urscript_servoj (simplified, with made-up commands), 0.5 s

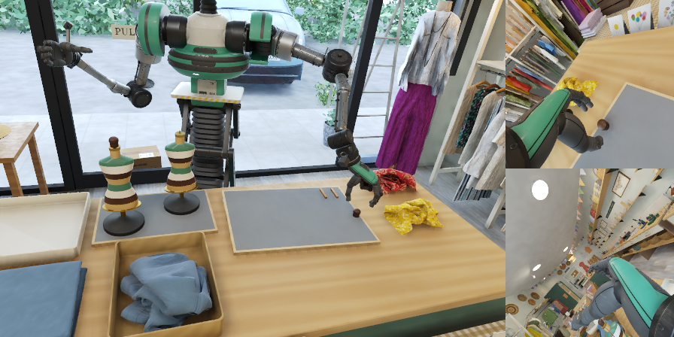R joints -13 14 47 132 99 -48 35, 383 -350 476, 54 83 17, 80 -56 22, 96, tips 15 -12 123, 21 106 124, 4 106 125, -13 107 122, -28 104 102. L joints 63 72 -93 78 46 -63 106, 437 588 76, 0 0 -100, -20 -98 0, 60, tips 15 -9 124, 24 -84 126, 6 -84 125, -10 -40 66, -21 -39 59. Torso joints 390. Base. Camera 1429 239 697, -88 -2 -48, -6 100 7
right: servoj([-0.2208, 0.2366, 0.8205, 2.3021, 1.7311, -0.8461, 0.6141])
right: rq_move(0)
right: set_thumb([0.015, -0.012, 0.123])
right: set_index([0.021, 0.106, 0.124])
right: set_middle([0.004, 0.106, 0.125])
right: set_ring([-0.013, 0.107, 0.122])
right: set_little([-0.028, 0.104, 0.102])
left: servoj([1.0974, 1.2598, -1.6165, 1.3541, 0.7953, -1.1021, 1.8478])
left: rq_move(96)
left: set_thumb([0.015, -0.009, 0.124])
left: set_index([0.024, -0.084, 0.126])
left: set_middle([0.006, -0.084, 0.125])
left: set_ring([-0.010, -0.040, 0.066])
left: set_little([-0.021, -0.039, 0.059])
set_torso([0.390])
set_base([0.000, 0.000, 0.0000])

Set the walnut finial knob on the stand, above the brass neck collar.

left: servoj([1.0761, 1.2391, -1.6208, 1.3271, 0.7849, -1.0782, 1.8629])
left: rq_move(112)
left: set_thumb([0.015, -0.013, 0.124])
left: set_index([0.024, -0.081, 0.126])
left: set_middle([0.006, -0.080, 0.125])
left: set_ring([-0.010, -0.040, 0.065])
set_base([0.000, 0.000, -0.0001])
